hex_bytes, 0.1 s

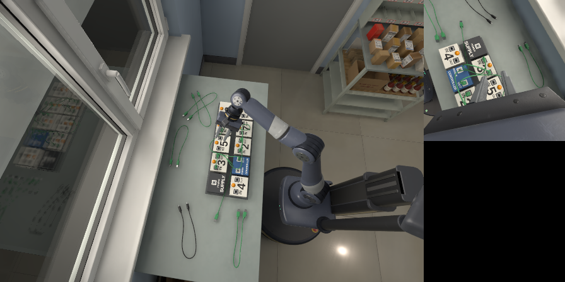R 39 930 403, -34 84 -42, -93 -23 29, 32. Base. Camera 1935, -1 93 38, 100 1 0

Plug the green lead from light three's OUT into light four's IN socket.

8DB7D17E581882B95AB60800800800
